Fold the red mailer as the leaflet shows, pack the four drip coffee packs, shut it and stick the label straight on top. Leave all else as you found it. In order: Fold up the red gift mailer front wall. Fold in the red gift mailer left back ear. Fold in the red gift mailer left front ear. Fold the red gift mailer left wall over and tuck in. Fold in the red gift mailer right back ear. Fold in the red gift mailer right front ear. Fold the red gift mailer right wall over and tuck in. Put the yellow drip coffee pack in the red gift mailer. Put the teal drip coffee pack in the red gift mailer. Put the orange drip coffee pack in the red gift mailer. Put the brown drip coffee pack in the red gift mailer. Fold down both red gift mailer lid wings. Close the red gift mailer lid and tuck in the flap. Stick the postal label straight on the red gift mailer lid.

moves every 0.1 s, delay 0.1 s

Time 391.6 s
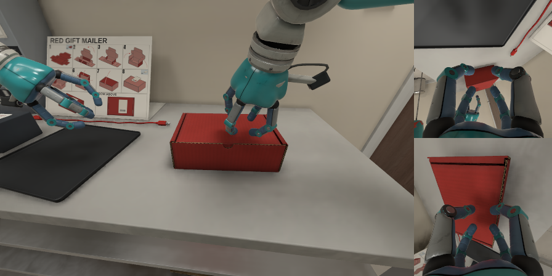C532 R520537323489593536427517434041t500472622i526500622m500527622r474500622e594480286 L430536331560575528440518578044t500529623i529500623m500472623r471500623e357486257 E506532

R535492512496497509500t500500501i501500501m500500501r499500501 L442496476516496509500
R525495508497498506500 L460497484512497507500
R514497505498499503500 L477499491507497504500
R508497504498500502500m500501501 L484499494504498502500
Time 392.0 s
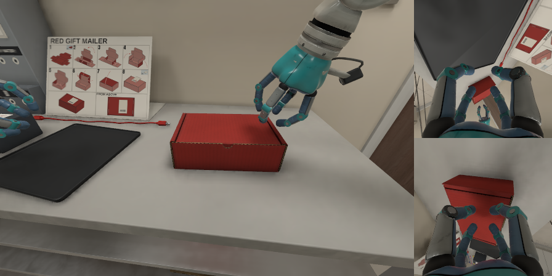C532 R533534328477593530428504430038t500473623i525500622m500525622r475500623e609480279 L406534322547573549435492575044t500529623i529500623m500472623r471500623e351463238 E506532

R507497502499500502500e505496497 L486498494503499502500
R508498501499499502500 L487498493504499502500
R508498502499499502500 L487499494504499502500
R508498502499499502500 L487499494504499502500
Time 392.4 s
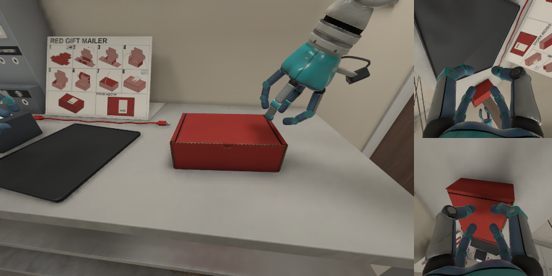C532 R537534329474592527429500430040t500473623i526500623m500527623r474500623e612479277 L400534320544572554433485573044t500529623i529500623m500472623r471500623e354453236 E506532

R508497502499499502500 L486498495504499502500
R508497502499500502500 L485497495504499503500
R508497503499500502500 L485498494504499503500
R508497503499499502500 L485499493504498502500
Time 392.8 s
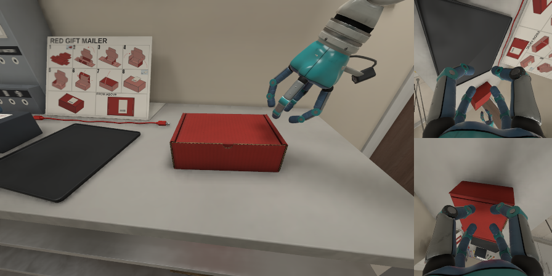C532 R541533330470592526430497429040t500473623i526500623m500527623r474500623e615479275 L394534318540570559433479571044t500529623i529500623m500472623r471500623e355448235 E506532

R508497502499499502500 L485499493504499502500
R508498502499499502500 L486499493504499502500
R509498502499499502500 L486499493504499502500
R509497502499500502500 L486499494505499503500
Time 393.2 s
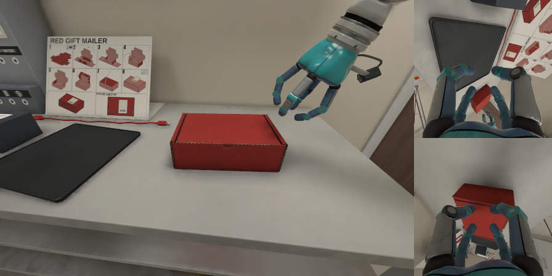C532 R544532332467592524431494428040t500473623i526500623m500527623r474500623e617479273 L387534315537568564432473568044t500529623i529500623m500472623r471500623e355447230 E506532

R508497502499500502500 L485499494505499503500e500500491
R508497503499499502500 L485498493504498502500
R508497503499499502500 L483499492504498503500
R505498501 L469498489509497505500e500501484
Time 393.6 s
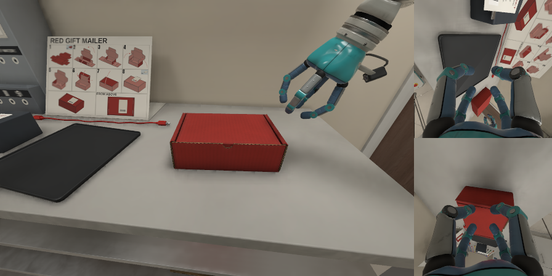C532 R548532333464591522432490428040t500473623i526500623m500527623r474500623e619480271 L381534313533565569432466564044t500529623i529500623m500472623r471500623e355447226 E506532

L451498483514496508500
R500499499500500500500 L440502490518495510500
L438506504519494511500e496509520
L456505509514495509500e497506526
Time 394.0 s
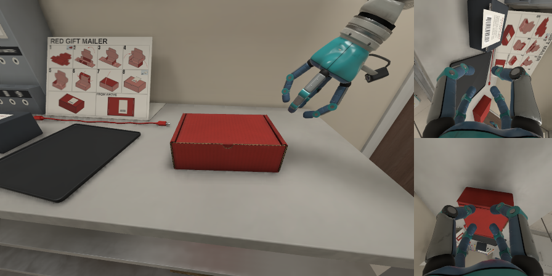C532 R549532333463591521432489427040t500473623i526500623m500527623r474500623e619480271 L361534308522553582433448552044t500529623i529500623m500472623r471500623e354449220 E506532

L481503504
hold
hold
hold
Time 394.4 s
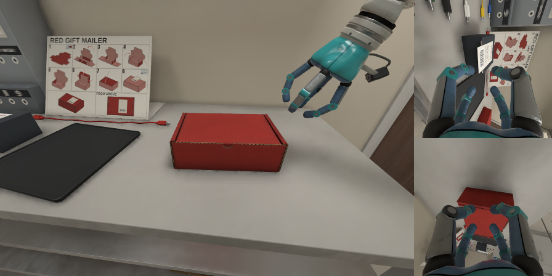C532 R549532333463591521432489428040t500473623i526500623m500527623r474500623e619480271 L349535311515544589435437542044t500529623i529500623m500472623r471500623e354450227 E506532

hold
hold
R500498499 L501499500
hold
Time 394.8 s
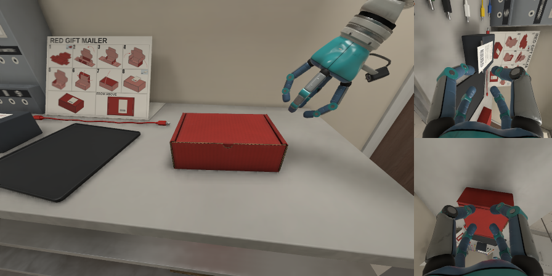C532 R549532333463591521432489428040t500473623i526500623m500527623r474500623e619480271 L350535311515544589435437542044t500529623i529500623m500472623r471500623e354450227 E506532

hold
hold
L499507510504501500500t500499500i499500500m500501500r502500500
L499516520508501499500t500495500i495500500m500504500r506500500
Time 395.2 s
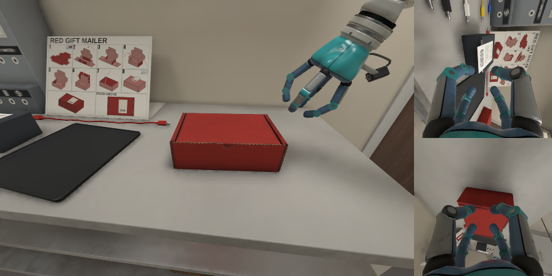C532 R549531333463591521432489428040t500473623i526500623m500527623r474500623e619480271 L350535311515544589435437542044t500529623i529500623m500472623r471500623e354450227 E506532

L499521525509501498500
L499520525509501499500t500495500i495500500m500504500r506500500
L500515525509501499500t500495500i495500500m500505500r506500500
L501511525508500499500t500495500i495500500r506500500
